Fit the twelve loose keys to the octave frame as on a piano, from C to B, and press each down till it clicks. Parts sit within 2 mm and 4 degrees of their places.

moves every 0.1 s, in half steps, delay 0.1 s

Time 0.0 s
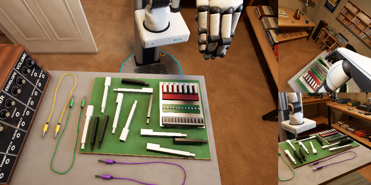C561 R552588352500600500520500402136t521485675i530648677m506649678r482650673l460647646e517536484

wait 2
Ri501500500m501500500r500485502l500497502
Ri503500500m502500500r501441491l502469509
Rm503500500r502416458l509424494
Ri503501500r503430424l511414454
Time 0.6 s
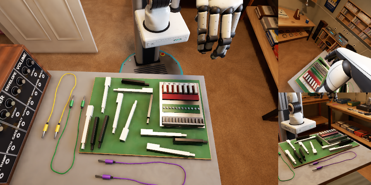C561 R552588352500600500520500402136t521485675i532648677m507649678r483608670l461626654e517536484

Rr501468434l507445436
Rr501494466l501486451
R500500500r501500492l499502478
Ri500499500r501500497l501501492
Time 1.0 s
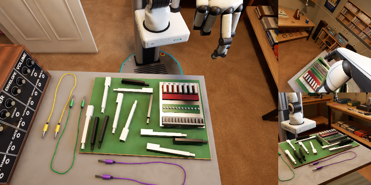C561 R552588352500600500520500402136t521484675i534648677m509649678r485557596l469555591e517536484

R494500492t500506502i500494501m500494500l501500496
R484498480500502500500t500511502i500489501m500488500l501500498
R476498463500504500500t500511501i500493499m500488500
R470498452498506500500t500511500m500488500
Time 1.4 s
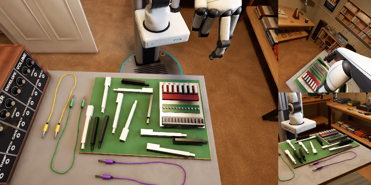C561 R550588349500600501519501402125t522493677i534637680m509640678r486557594l470555585e518536482

R466500445498506500500t500509499i500494498m500488500
R465500442498506500500t500511500i500489500m500488500
R465500442498508500500t500512500i500488500m500488500
R464498444498508501500t500512500i500487500m500488500
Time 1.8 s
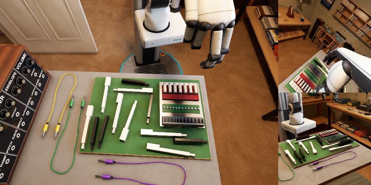C561 R543588337501600501515500401099t522505677i534627678m509625678r486557594l470555585e520535473

R464498444498506501500t500510500i500488500m500488500
R465500442498506501500t500510500i500488500m500488500
R466500445498506501500t500510500i500488500m500488500
R466500445498506501500t500510500i500488500m500488500
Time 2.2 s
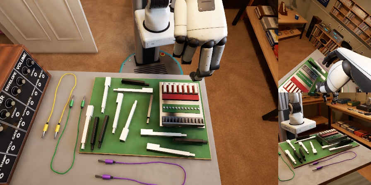C561 R535588324500600500510500401070t522519677i534611678m509610678r486557594l470555585e521535461

R466506446496508499500t500509500i500488500m500488500
R468514447496508499500t500510500i500488500m500488500
R467522449498506501500t500510500i500488500m500488500
R470528452498506501500t500511500i500489500m500495500
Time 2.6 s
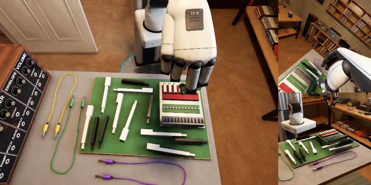C561 R528591312500600500505500400043t522531677i534596678m509594678r486557594l470555585e521537450

R471536456t500511500i500495500m500495500
R476542461496504499500t500503500i500499500m500499500
R479548466496504499500t500507498i499495499m500493498r500501499l500500498
R481554469498504501500t500502500i500498500m500498500r500501500l500500499
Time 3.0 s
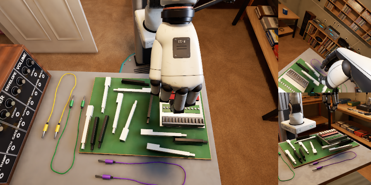C561 R523599302501600499502499400026t522541677i534589678m509589678r486557593l470555585e520539440

R482558473498504501500t500504500
R487558478r500500501l501500501
R490560483498502500500t500508498i500496499m500496499r500500499l501500499
R491562487498502500500t499501500i500501500m501500500r500500501l501500500
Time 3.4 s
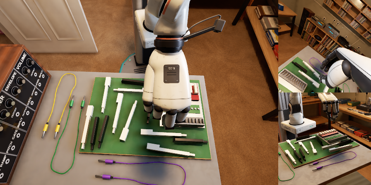C561 R519612296500600499500499400020t522545676i534586678m509586678r486557594l470555584e519541434

R491564487i500501500m500501500
R492562490498502501500r500500501l500500501
R494564492m500501500
R497566495498502500500
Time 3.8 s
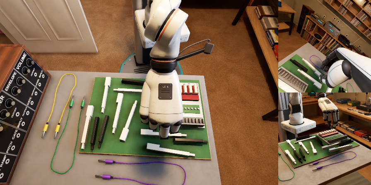C561 R517626293500600499498499400019t521546676i534586678m509587678r486557594l470555585e518543430

R497564495
R497566497
R496564499
R498564501
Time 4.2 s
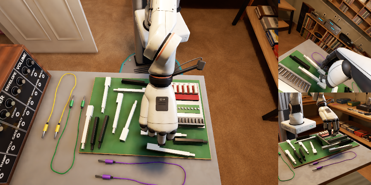C561 R517641292500600499498499400019t521546676i534586678m509587678r486557594l470555585e518546426

R500554500
R500538500
R500516502
hold
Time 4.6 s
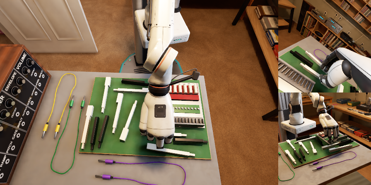C561 R516651291500600498498498400019t521546676i534586678m509587678r486557594l470555585e518548422

hold
R500498502
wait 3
R500496502
hold
R500496502
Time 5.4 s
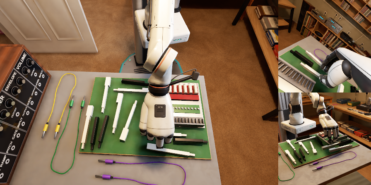C561 R516652292500600498498498400019t521546677i534586678m509587678r486557594l470555585e518548422

hold
hold
R499514504
R499530504500502500500
R499536504
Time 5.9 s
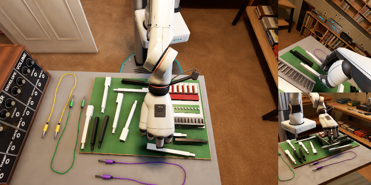C561 R516652292500600498498498400019t521546676i534586678m509587678r486557594l470555585e518548422

R500532502
R500524502
R500516502
R500506502498500501500
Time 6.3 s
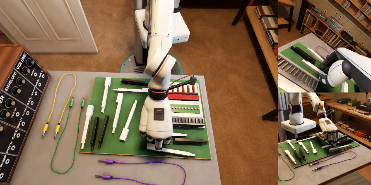C561 R516660292500600498497498400019t521546676i534586678m509587678r486557594l470555585e518549419

hold
hold
hold
Rt500503500i500497500m500497500
Rt500505500i500495500m500495500
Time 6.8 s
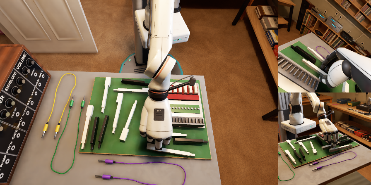C561 R516661292499600497497497400019t521546676i534586678m509587678r486557594l470555585e518549419

Ri500495500m500495500
Rt500505500i500495500m500495500
Rt500499500i500495500m500495500
Rt500502499i500499499m500499499
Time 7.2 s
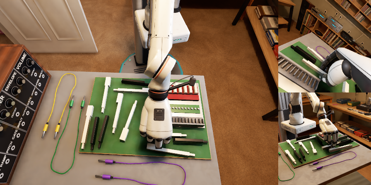C561 R516661292499600497497497400010t521550677i534582678m509581678r486557594l470555585e518549419

Rt501509497i499497498m500498498r500500497l500501498
Rt502516495i499496498m499496497r500500496l501501496
Rt502516495i499494498m499494497r500500496
Rr500500496l501501496
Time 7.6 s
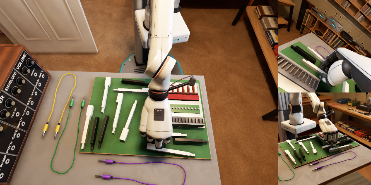C561 R516661292499600497497497400008t521551676i534581678m509581678r486557592l470556583e518549419

Ri498493498r500500496l501501497
Rr500500496l501501497
Rr500501496l500501497
R500494502
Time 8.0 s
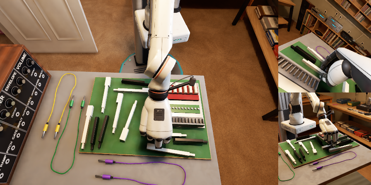C561 R516661292500600497497497400008t521552676i533581678m509581677r486557587l470557578e518549419

R500472502r500501496l500501497
R501446504500502500500
R507430512500512500500r499501496l500501497
R514436520500522500500
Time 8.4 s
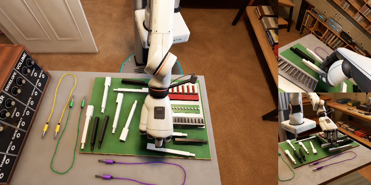C561 R516655292500600497496497400008t521552676i533581678m509581677r486558582l470558575e518548422

R521456526500530500500
R524478530502534500500t501513496r500502499
R528492536501538502500
R530496538501544502500
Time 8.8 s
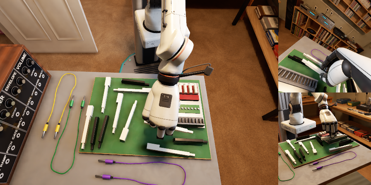C561 R520646297500600497476497403008t521552676i533581678m509581677r486559580l469559573e521544429

R533498541501548502500
R540500547501558502500
R546500556500566502500
R548500559500568502500
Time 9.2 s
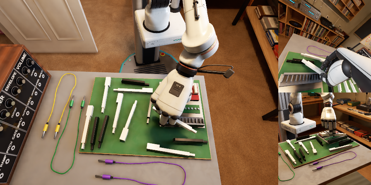C561 R527645306499600498442497419008t521552676i533581678m509581677r486560580l469559573e527542432

R548500559504568501500
R548502557504568501500
R550504559504570501500
R550506559506570501500
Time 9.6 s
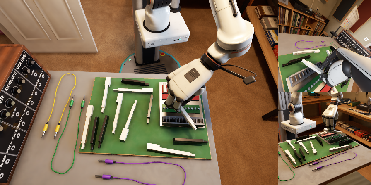C561 R537645318497600497409496458008t521552676i533581678m509581677r486560580l469559573e534544430

R543512552506560499500
R528522536504540499500
R513524522504522499500
hold
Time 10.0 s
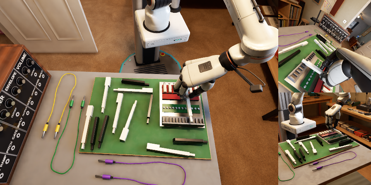C561 R546647328496600499400496500008t521552676i533581678m509581677r486560580l469559573e541549424

hold
R498500501502500500500
hold
hold
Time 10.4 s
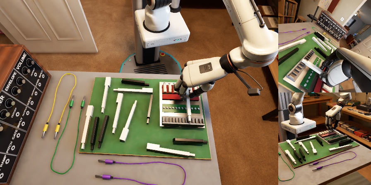C561 R546649329496600501400496503008t521552676i533581678m509581677r486560580l469559573e542551422

hold
R497502503500502500500
R497510503
R498518501
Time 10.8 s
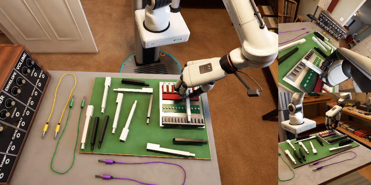C561 R546650330495600501400495504008t521552676i533581678m509581677r486560580l469559573e542551422

R500520502
R500518502
R500514502
R498510501
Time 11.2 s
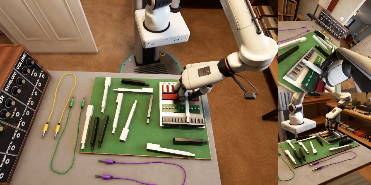C561 R546654330495600501400495504008t521552676i533581678m509581677r486560580l469559573e543552420

hold
R500500502
hold
hold
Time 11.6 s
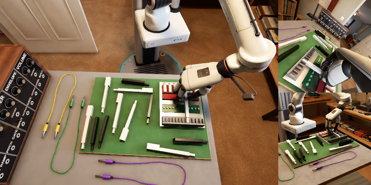C561 R546655330495600501400495504008t521552676i533581678m509581677r486560580l469559573e543552420

Rt500507498i500496499m500497499
Rt500499500i500499500m500499500
Ri500501500m500501500
Rt500498500i499502500m500502500
Rt500498500i500503500m500502500
Rt500498500i500503500m500503500
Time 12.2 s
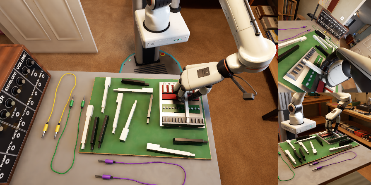C561 R546655330495600501400495504011t521550676i533582678m509582678r486560580l469559573e543552420

Rt500499500
Ri500502500r500499502l500499502
Rt501499500m500501500r500499505l501497504
Ri500501500m500501500r500499505l501496505
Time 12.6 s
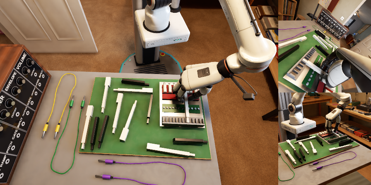C561 R547655330495600501400495504016t521548676i533585678m509585678r486560580l469559573e543552420

R498496501m500501500r500498509l501498507
R498488501m500501500
R500480502501500496500t500499500r500499507l501499504
R505472503500502492500r500500503l501500503
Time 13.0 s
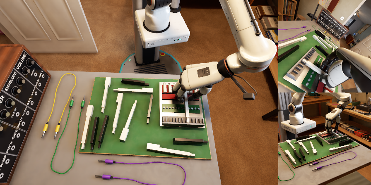C561 R546654330495600501400495504018t521547676i533586678m509586678r486557590l469556581e543552420

R512476501500504484500r500500503
R522488501498506475500l500501502
R520498501498506475500l500500501
R510504500
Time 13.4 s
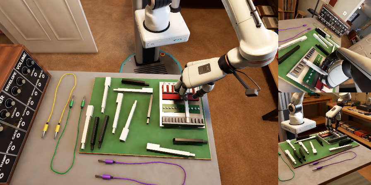C561 R550650330507600501400507507019t521546676i533586678m509587678r486557594l470555584e540550422

R500508500499502496500
R496514501
R493518504i501501500
R493522504
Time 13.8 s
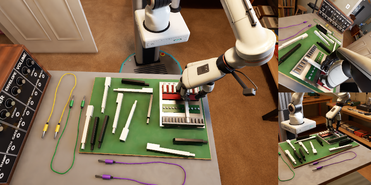C561 R552651329513599500401513509018t521546676i533584678m509587678r486557594l470555584e539550423

R497522503i502505501
Ri502508502
Ri502509503m500504502
Ri502510504
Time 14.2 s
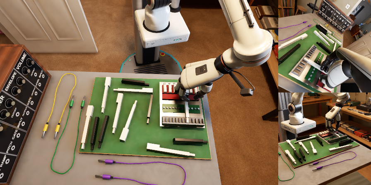C561 R551652329513599499401513509015t521546676i533581676m509584676r486557594l470555584e539549423

Ri502511504m501505503
R497508503502496499500i502512504
R490488506502492499500i502513504m501505503
R467476510500478500500i502513504
R433478515499456504500i502508502m500501500
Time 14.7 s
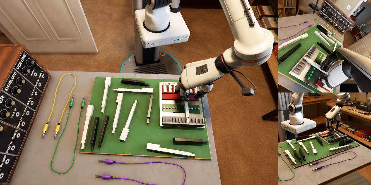C561 R550651330513599501401513506020t521546676i534588679m509588679r486557594l470555584e539549423

R411486520499440506500i499496499m499498499
R406494523499436506500i499492498
R406496525496436507500m500498499
R408498523494436507500m500499499
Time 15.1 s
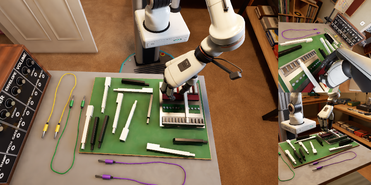C561 R534648333509599505406510467022t521546676i534590679m509588679r486557594l470555584e530541438

R408498525494436507500
R406498525494436507500
R412498524492440506500
R427498522493450504500
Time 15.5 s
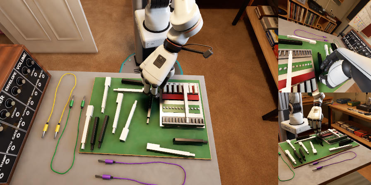C561 R513648338503600505433506426020t521546676i534587679m509587678r486557594l470555584e522536455

R438498518495458503500
R447496514495464503500
R454496512496470501500
R460498511496476501500
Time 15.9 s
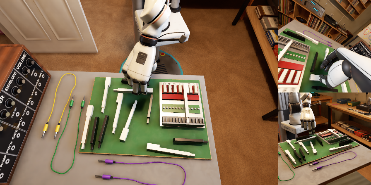C561 R500648341500600502461502408020t521546676i534587679m509587678r486557594l470555584e520535463

R465500510498478501500
R469502509498478501500
R470502507498478500500
R470506507498480500500
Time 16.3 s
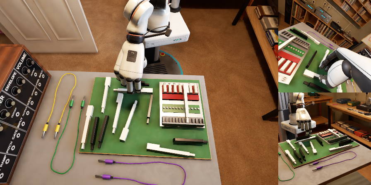C561 R492648343499600500478500402020t521546676i534587679m509587678r486557594l470555584e520535464

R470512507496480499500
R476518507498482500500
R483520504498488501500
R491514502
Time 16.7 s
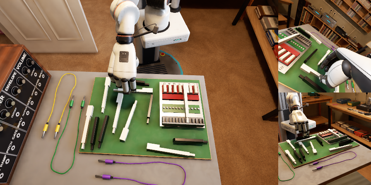C561 R486651344500600498493498400020t521546676i534587679m509587678r486557594l470555584e518535461

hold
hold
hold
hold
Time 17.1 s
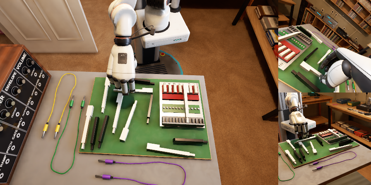C561 R485653344499600498495498400020t521546676i534587679m509587678r486557594l470555584e517535460

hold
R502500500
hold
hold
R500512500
